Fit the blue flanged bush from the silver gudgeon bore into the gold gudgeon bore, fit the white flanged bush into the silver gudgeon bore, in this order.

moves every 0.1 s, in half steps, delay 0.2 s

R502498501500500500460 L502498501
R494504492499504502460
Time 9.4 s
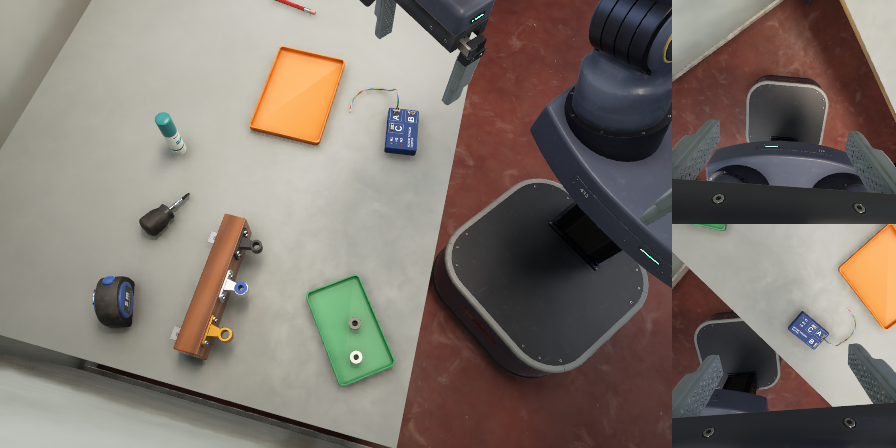C567 R525615345500600500436500577110e583551398 L588607284500600500436500577110e667548284

R481514479499508502460
R465528464499514504500
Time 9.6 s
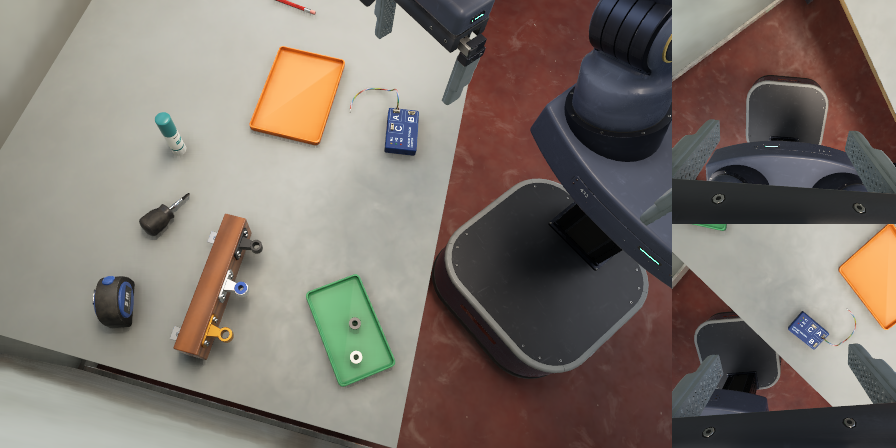C567 R525615345500600500436500577110e583551398 L588607284500600500436500577110e667548284

R448540446498520506460
R441544440498520506460
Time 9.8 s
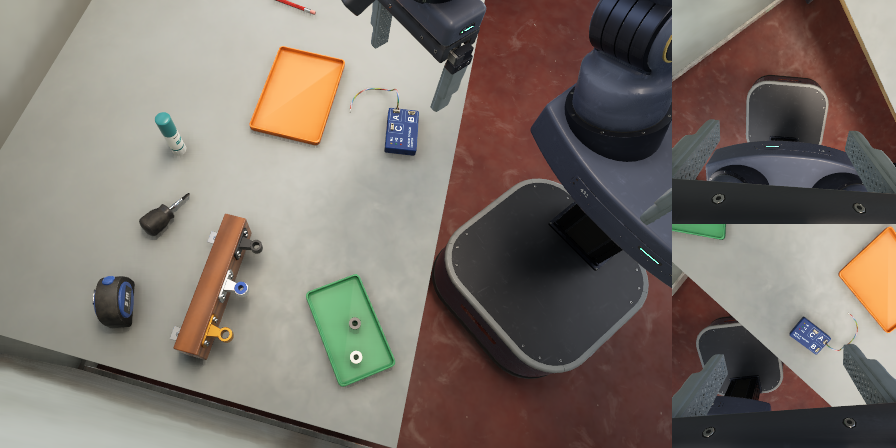C567 R522618342499600500440500580095e581552396 L588607284500600500436500577110e667548284

R439546439498520506460
R436548436498522506467
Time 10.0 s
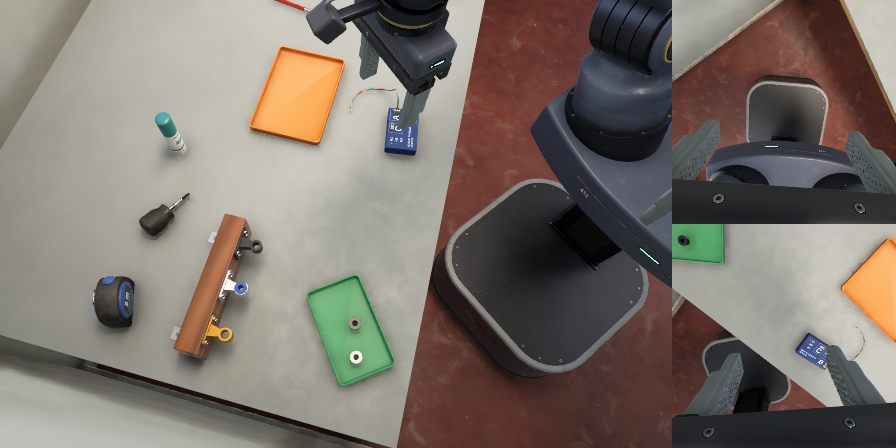C567 R516623336497600499446499584066e575553391 L588607284500600500436500577110e667548284

R435548433498522508500
R436548436498522508500
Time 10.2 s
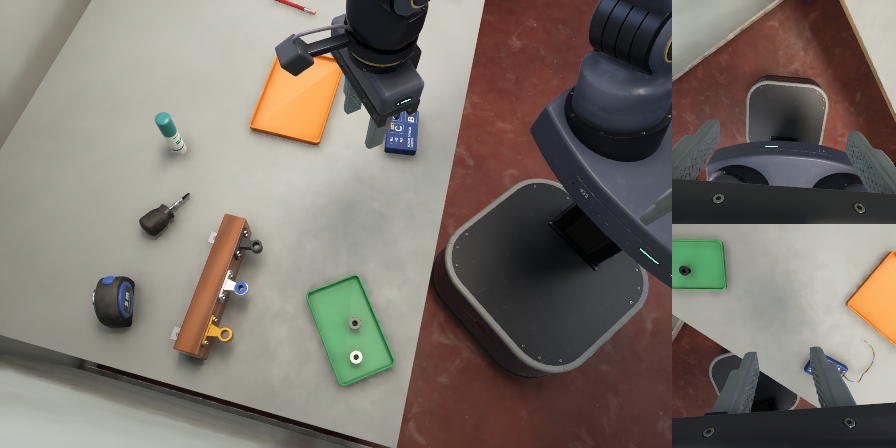C567 R509628329496600499453498588037e569556385 L588607284500600500436500577110e667548284

R436548436496522507500
R438546437496522507500
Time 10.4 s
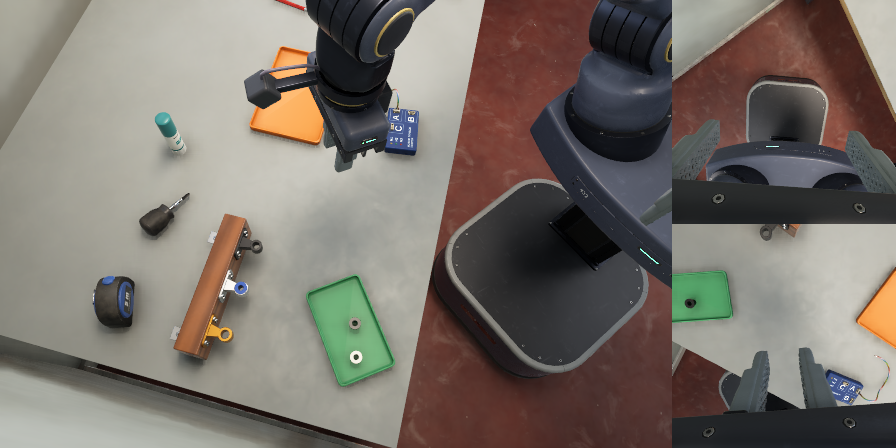C567 R501633322493600499460498592026e562560378 L588607284500600500436500577110e667548284

R436546436498522508500
R436546436498520506500
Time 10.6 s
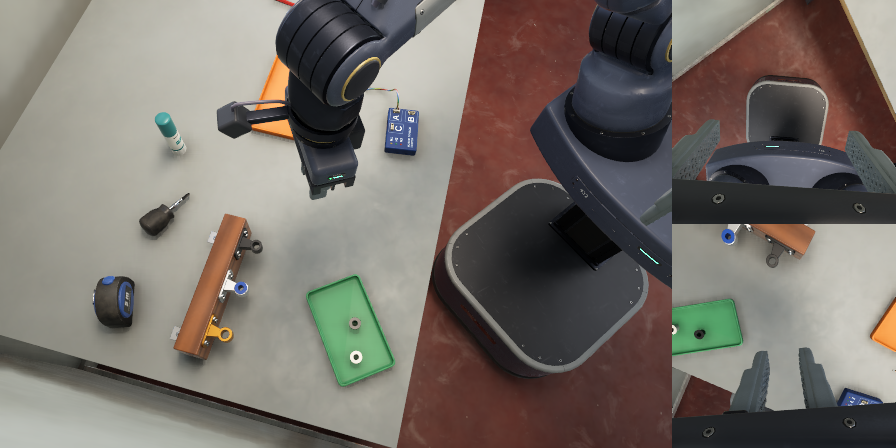C567 R494639315491600499469498595026e557565371 L588607284500600500436500577110e667548284

R438548437498520506500
R439554439498522508500
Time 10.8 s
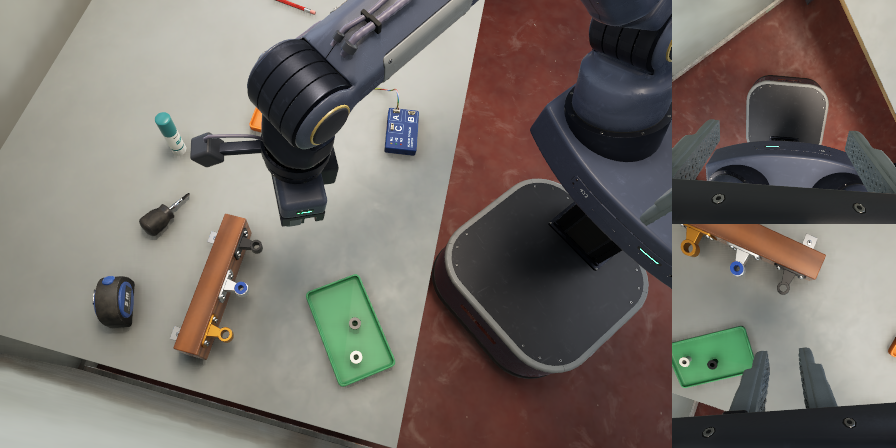C567 R487644308489599499476498597026e552571363 L588607284500600500436500577110e667548284

R442558444498522508500 L504500501
R452560453498520508500
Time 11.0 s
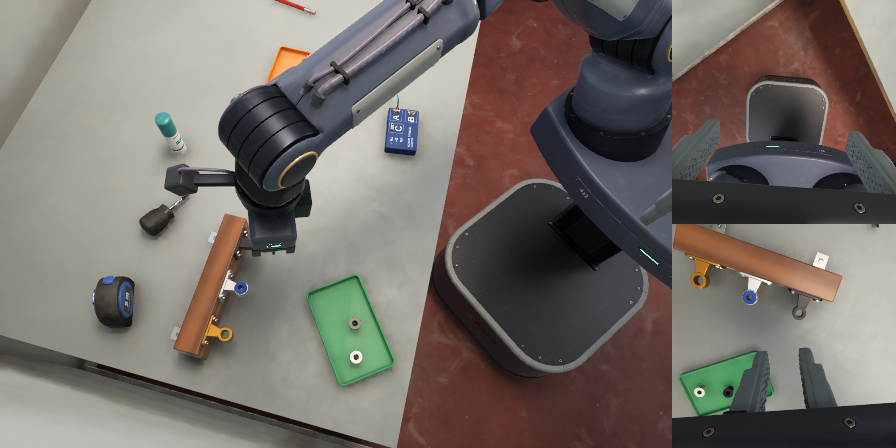C567 R480650301487599500484498599026e547580354 L588607284500600500436500577110e667548284

R465558466498520508500
R477546480496514505500
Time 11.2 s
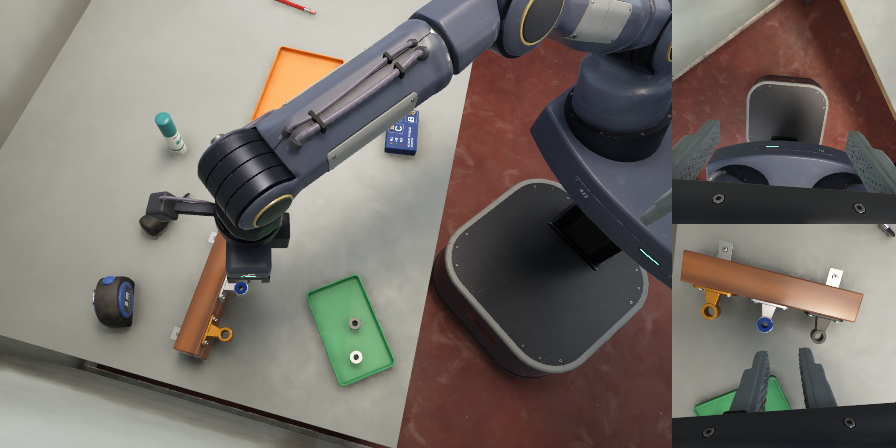C567 R474657295485599500492499600026e544590347 L588607284500600500436500577110e667548284

R488530490
R495520496499502502500
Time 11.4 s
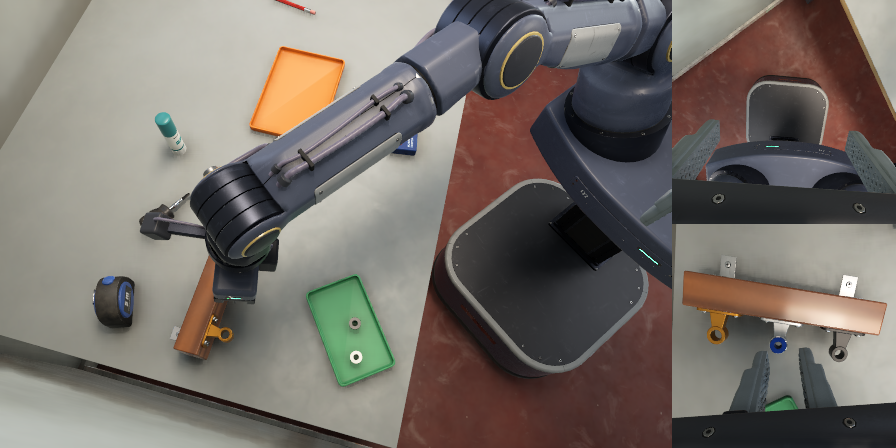C567 R471663291483599501499499600026e542600341 L588607284500600500436500577110e667548284

R498510499
R500504500
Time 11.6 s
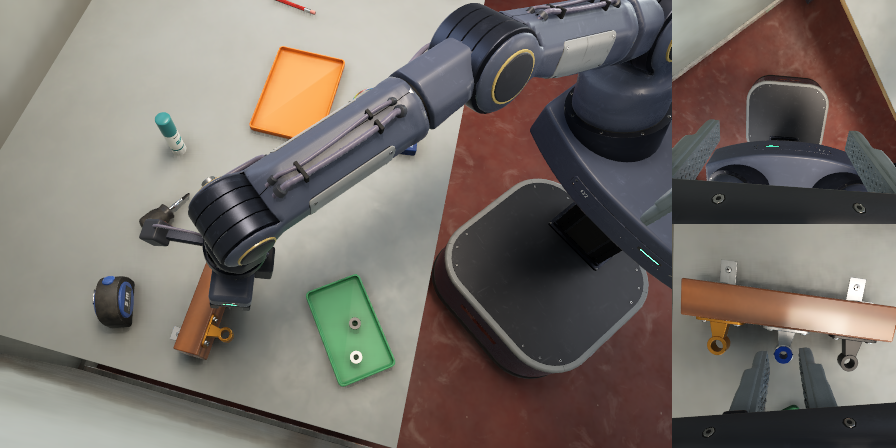C567 R469666290483599500500500600026e541604339 L589607284500600500436500577110e667548284

hold
hold
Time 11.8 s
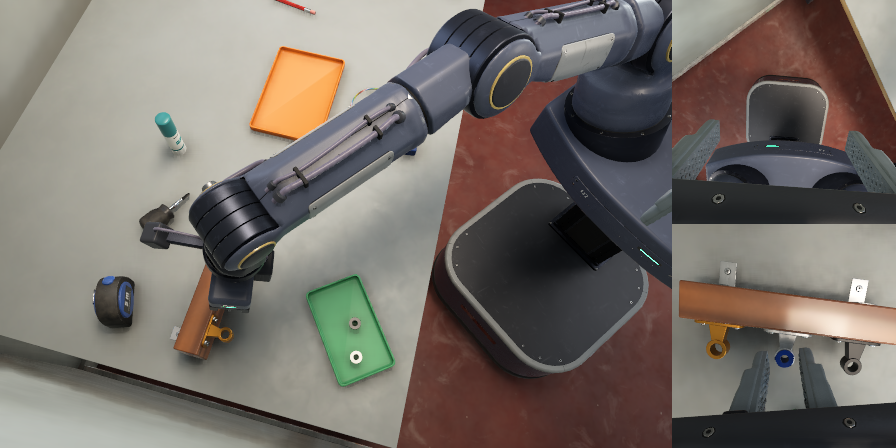C567 R469667290482598500501500600026e541605339 L589607284500600500436500577110e667548284

hold
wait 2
R505496504
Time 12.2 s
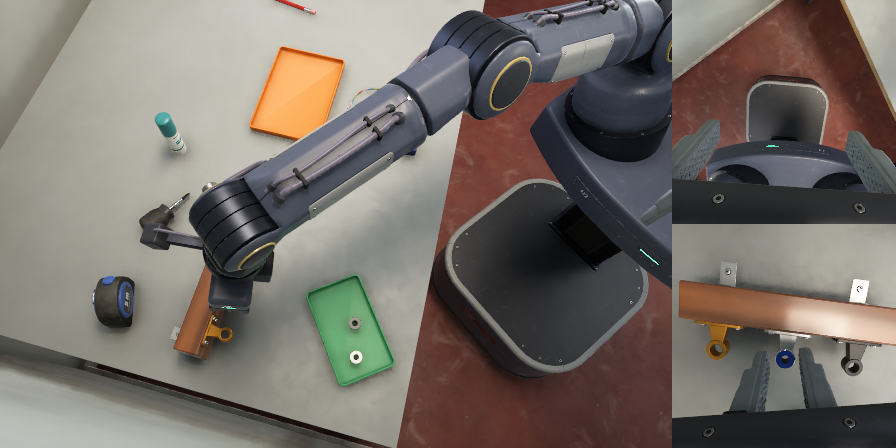C567 R469667290482598500501500600026e541606339 L588607284500600500436500577110e667548284

hold
hold
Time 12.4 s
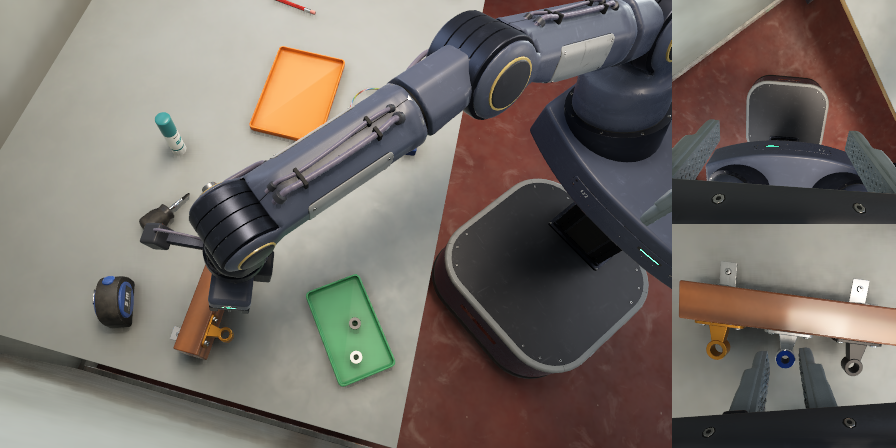C567 R469667290482598500501500600026e541606339 L588607284500600500436500577110e667548284

hold
R502510501
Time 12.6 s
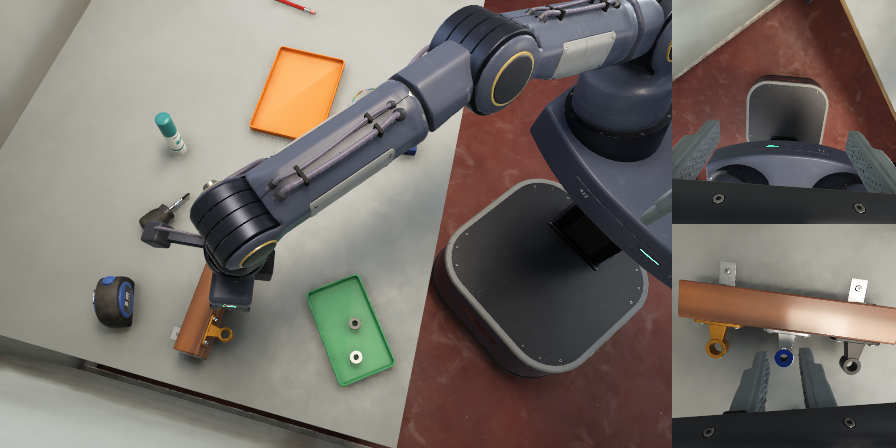C567 R469667291482598500501500600026e541604339 L589607284500600500436500577110e667548284

R500520500
R500520500
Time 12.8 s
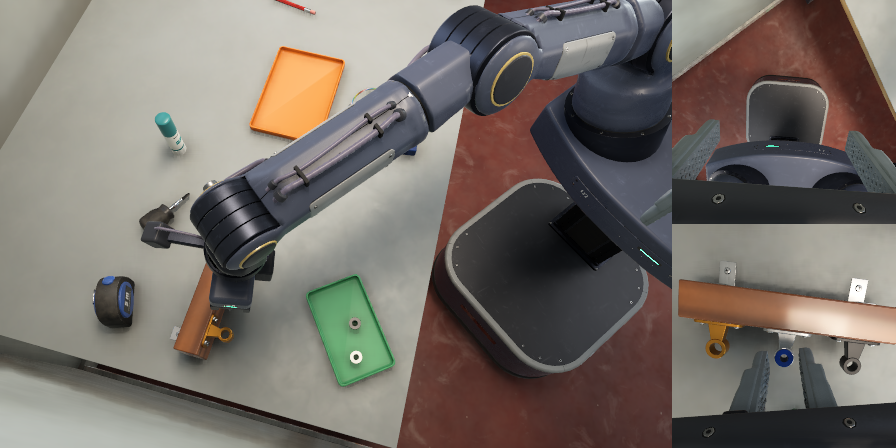C567 R469667290482598500501500600026e541604339 L588607284500600500436500577110e667548284

R500512500
hold
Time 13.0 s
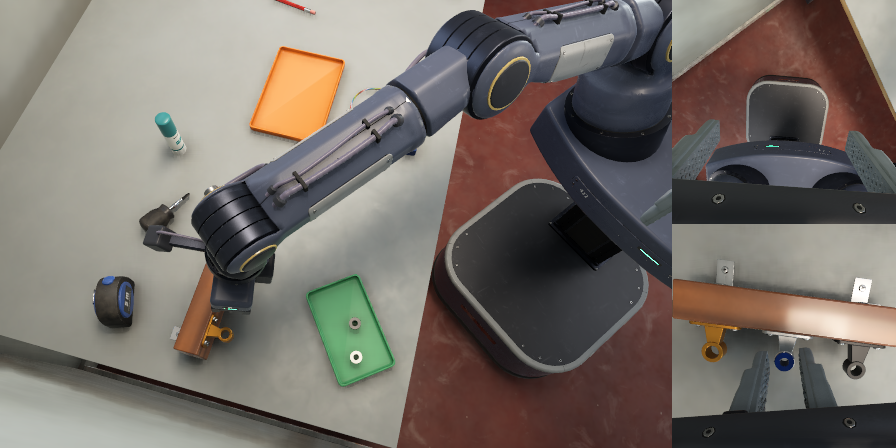C567 R469670290483598500501500600026e541606339 L588607284500600500436500577110e667548284

hold
hold
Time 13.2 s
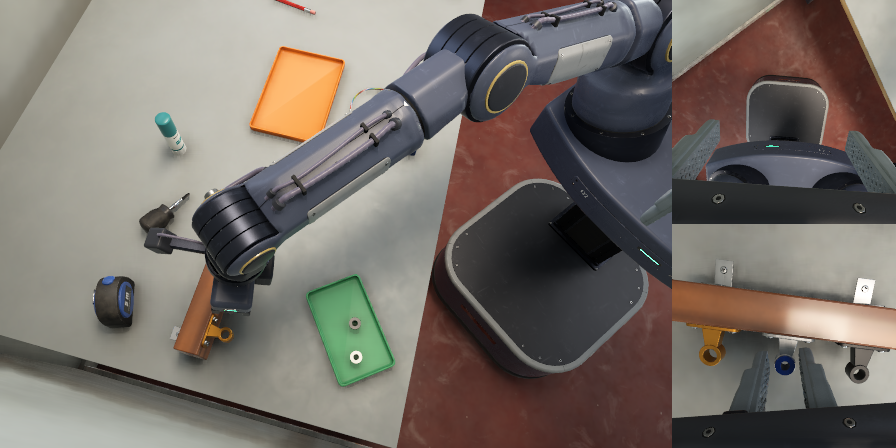C567 R469671290482598500501500600026e541607339 L588607284500600500436500577110e667548284

hold
R502498501500500500493
hold
R503498503
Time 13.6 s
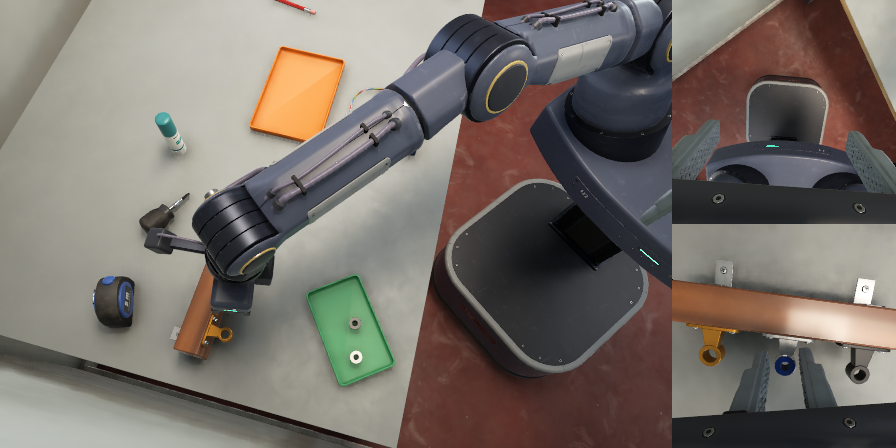C567 R469671290482598500501500600026e541607339 L588607284500600500436500577110e667548284

hold
hold
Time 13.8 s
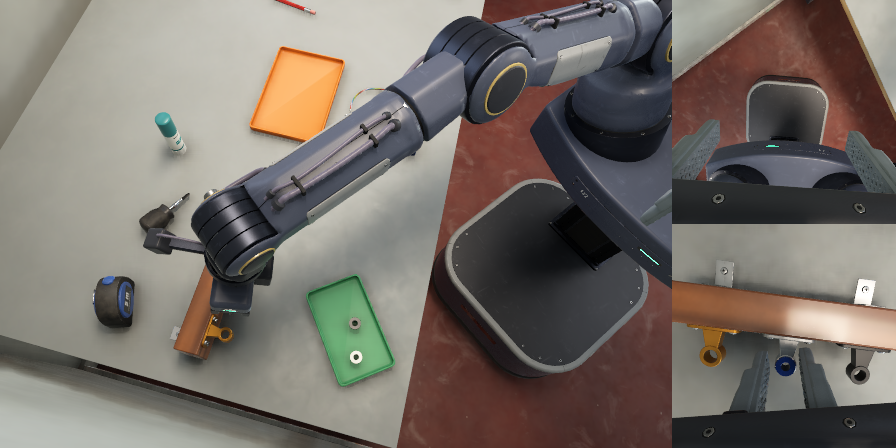C567 R469671290482598500501500600020e541607338 L588607284500600500436500577110e667548284

R502500501
R502502501500500500496
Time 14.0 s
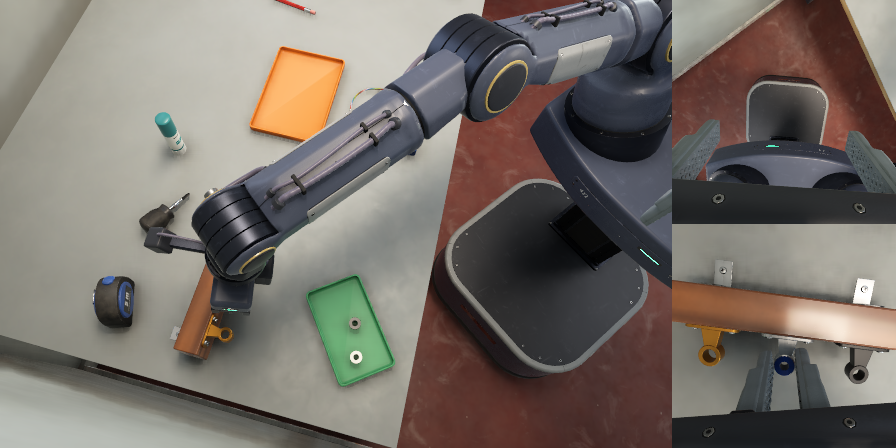C567 R469671290482598500501500600019e541607339 L589607284500600500436500577110e667548284

hold
hold
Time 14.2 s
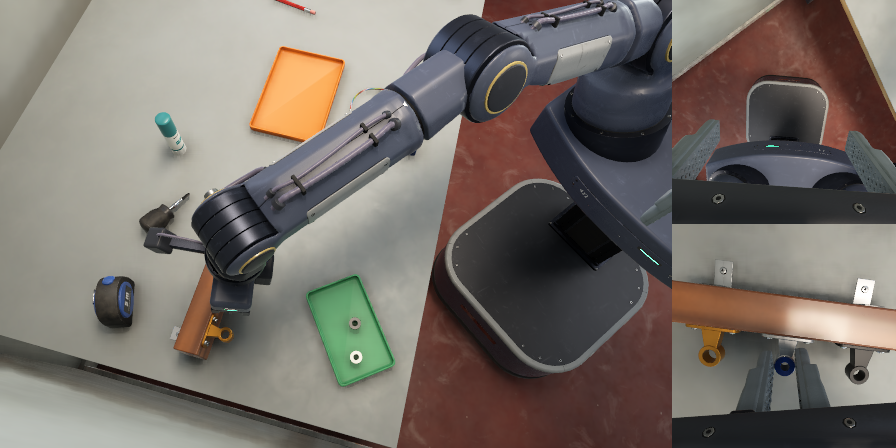C567 R469671290482598500501500600018e541607339 L589607284500600500436500577110e667548284

hold
hold
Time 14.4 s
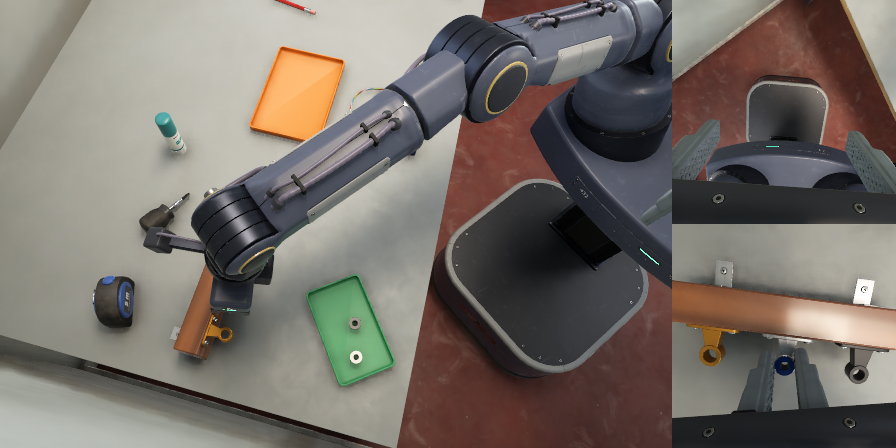C567 R469671290482598500501500600014e541607339 L589607284500600500436500577110e667548284

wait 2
R502498501
hold
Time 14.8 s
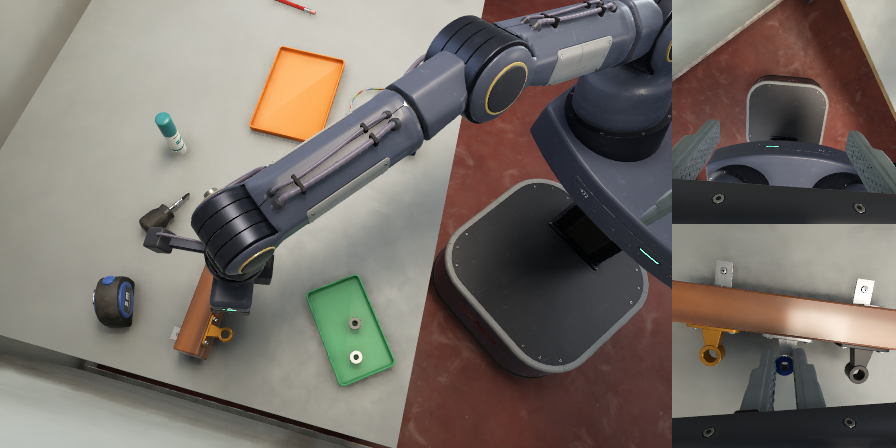C567 R469671290483598500501500600014e541607339 L589607284500600500436500577110e667548284

hold
hold
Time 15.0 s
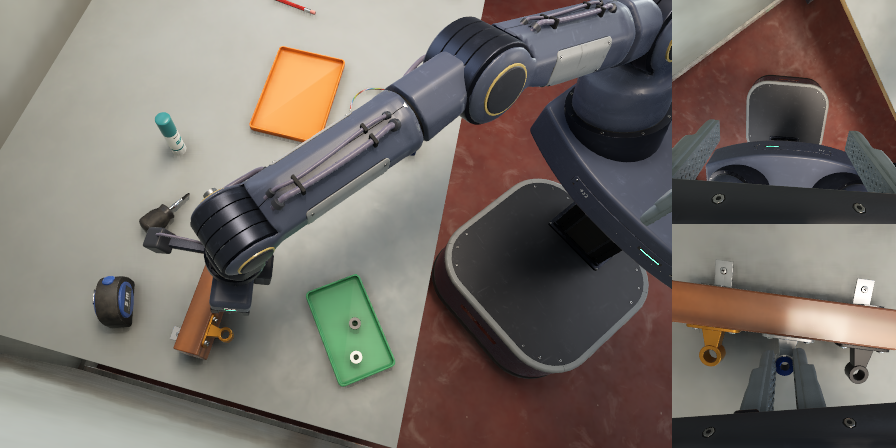C567 R468671290483598500501500600015e541608338 L588607284501600500436500577110e667548284

hold
hold
R503498503500500500505
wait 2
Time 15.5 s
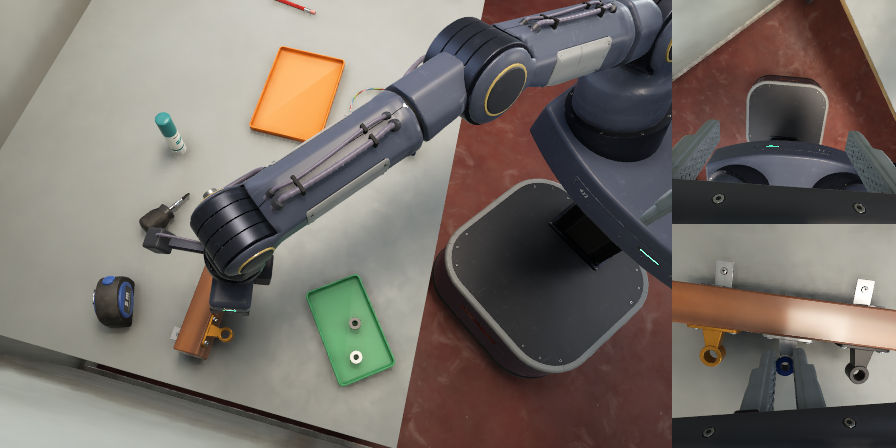C567 R469671290483598500501500600015e541608338 L588607284500600500436500577110e667548284

hold
hold
hold
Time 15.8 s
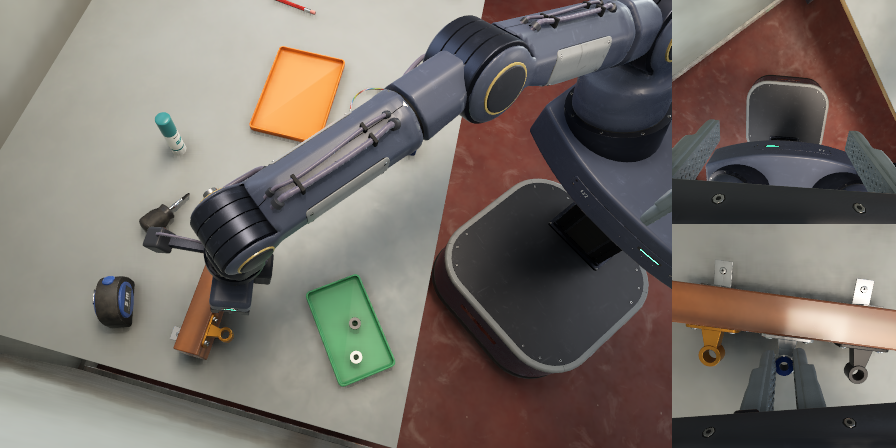C567 R469671291483598500501500600015e541607339 L588607284500600500436500577110e667548284

hold
hold
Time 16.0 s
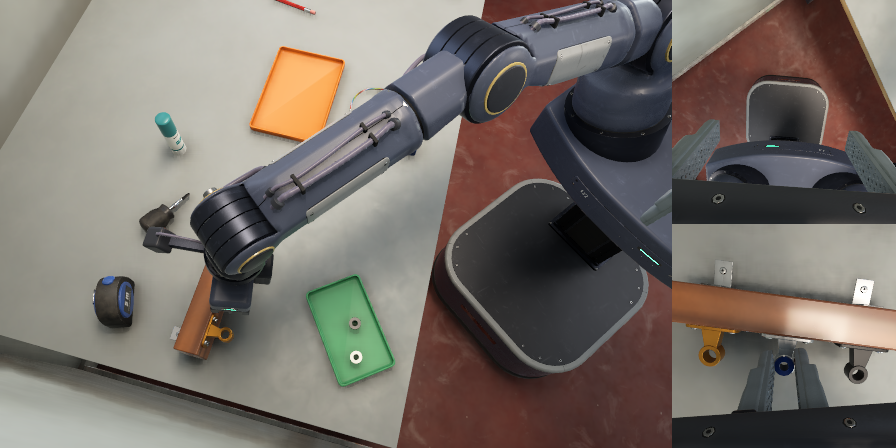C567 R469671291483598500501500600020e541607339 L588607284500600500436500577110e667548284

hold
R502500501
R502504501
hold
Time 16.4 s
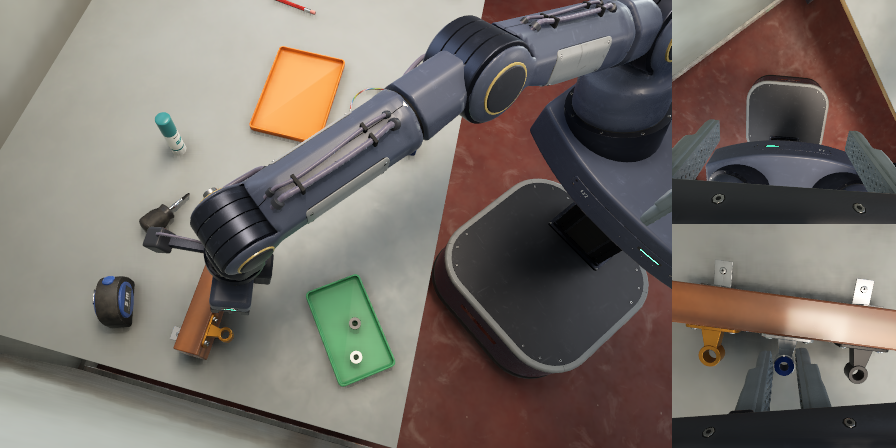C567 R469671291483598500501500600020e541607339 L588607284500600500436500577110e667548284

hold
R504500501500500500497
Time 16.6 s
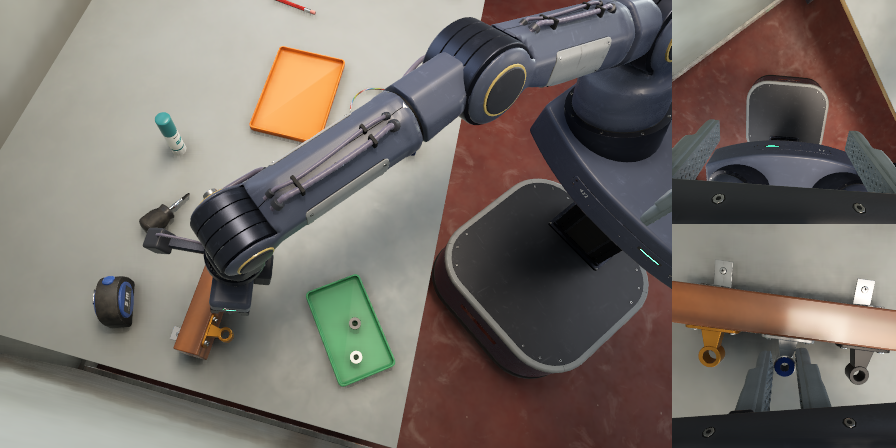C567 R468671290483598500501500600019e541608338 L589607284500600500436500577110e667548284

hold
hold
hold
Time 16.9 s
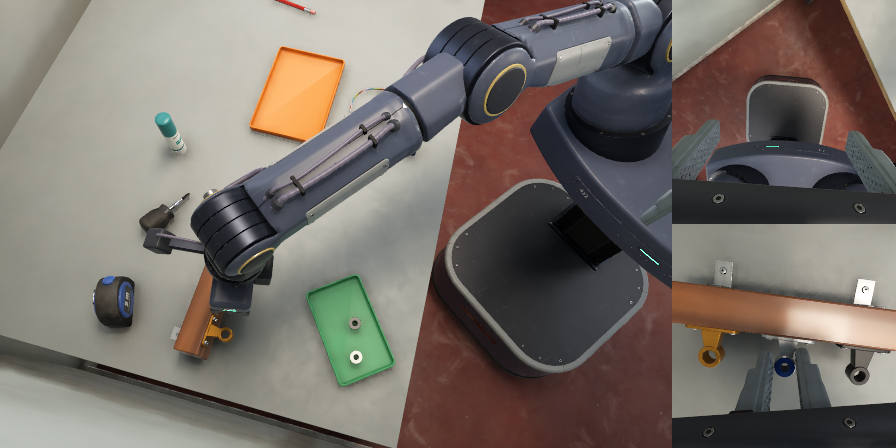C567 R468671290483598500501500600020e541608338 L588607284500600500436500577110e667548284

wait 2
R503496503
R503494503
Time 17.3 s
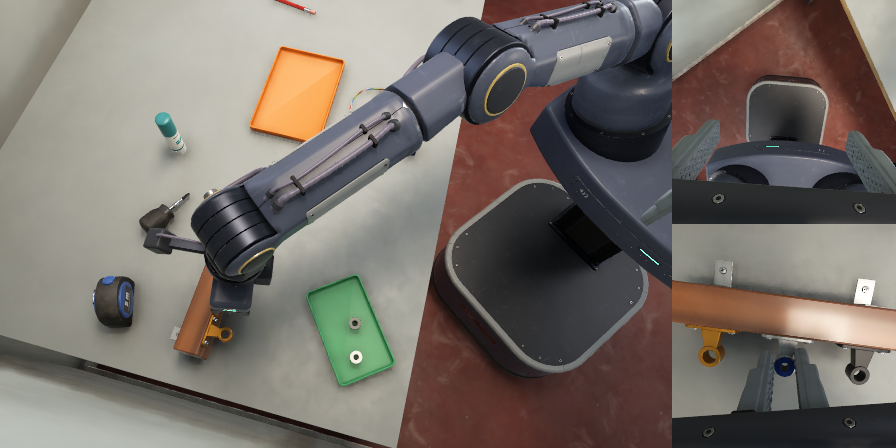C567 R469671290483598500501500600018e541608338 L589607284500600500436500577110e667548284

R502490501
R502488501
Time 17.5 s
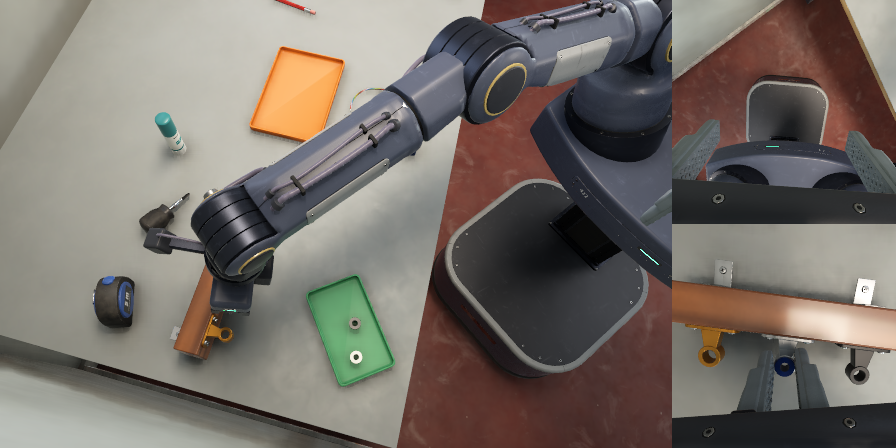C567 R469671290483599500501500600018e541607339 L588607284500600500436500577110e667548284

R504490501
hold
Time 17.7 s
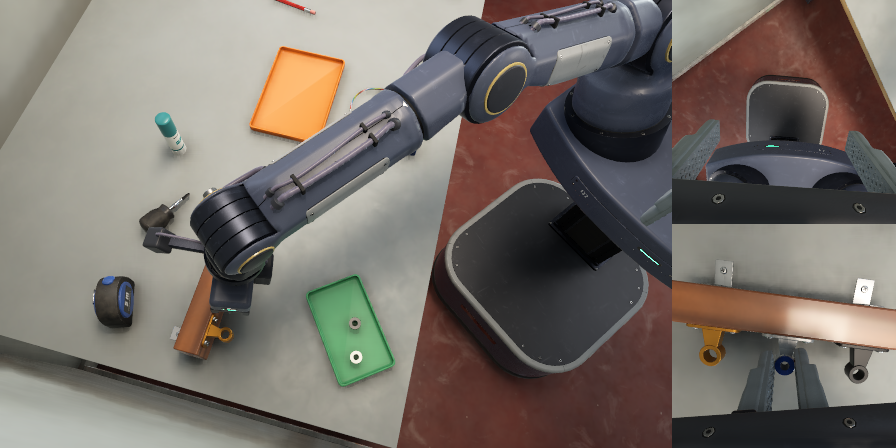C567 R468670290483599500501500600016e541607338 L588607284500600500436500577110e667548284

hold
hold
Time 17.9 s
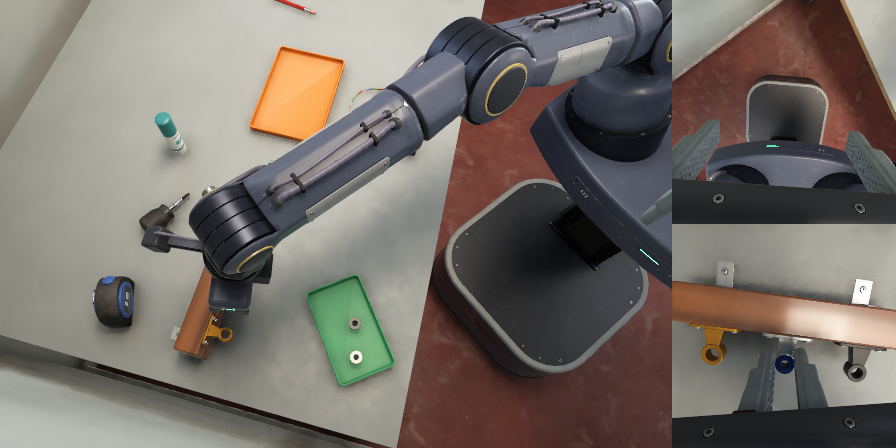C567 R469669290483599500501500600016e541607338 L588607284500600500436500577110e667548284

L502498501
Re498500499 L502492501e498494499
R504500501e498492499 L502484501e498484499
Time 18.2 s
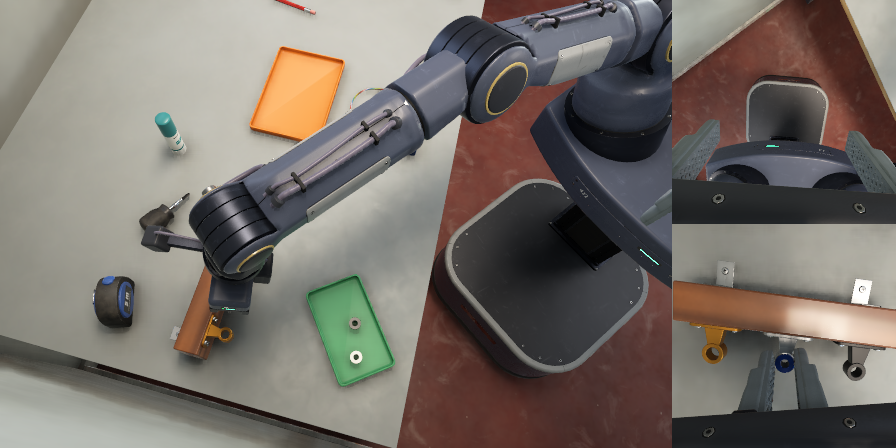C567 R469669290483599500501500600016e541607338 L588607284500600500436500577110e667548284

Re498484499 L504474501e498474499
Re496482499 L504468501e498468499
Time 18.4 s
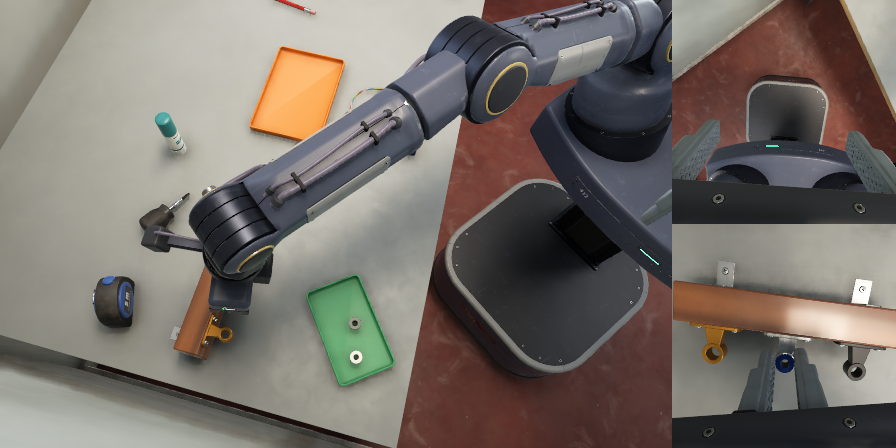C567 R469669290483599500501500600016e541607338 L588607284500600500436500577110e667547284

Re496482499 L502466501e496466501
Re497482497 L502466501e496464501
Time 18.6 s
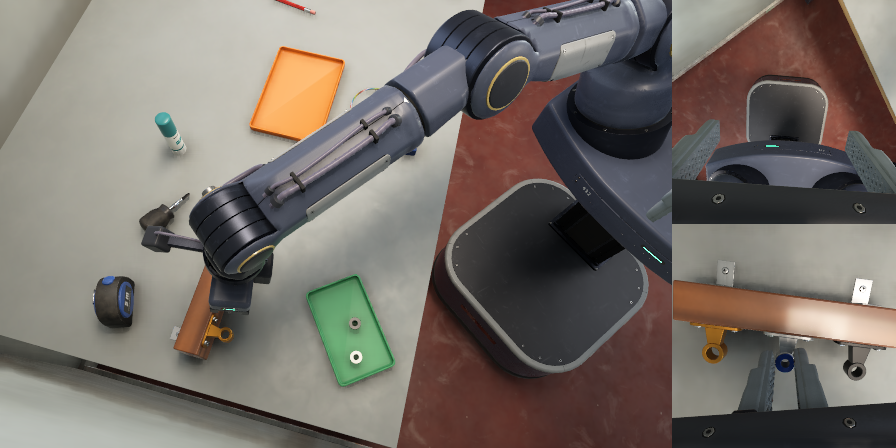C567 R469669290483599500501500600016e540605339 L589604284500600500436500577110e667545284

R501498503e497482497 L502464501e496464499
Re496484499 L502466501e498466499
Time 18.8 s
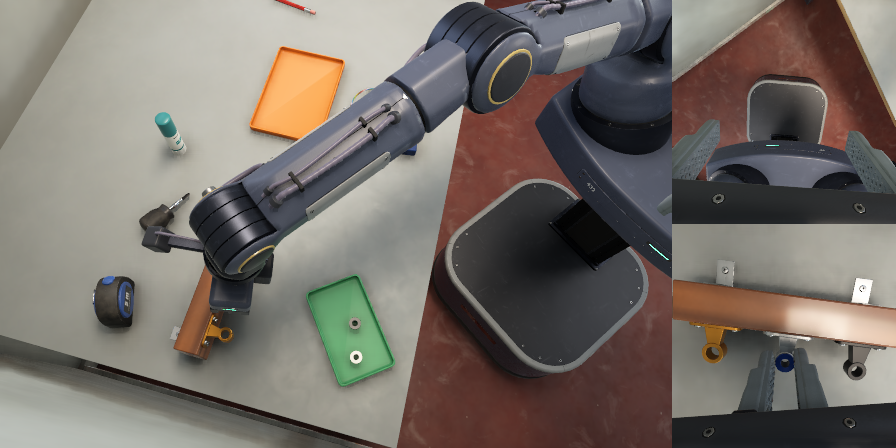C567 R469669290483599501501500600016e540602339 L589600284500600500436500577110e667541284

Re496490499 L502474501e497474501
L503482503e497484501
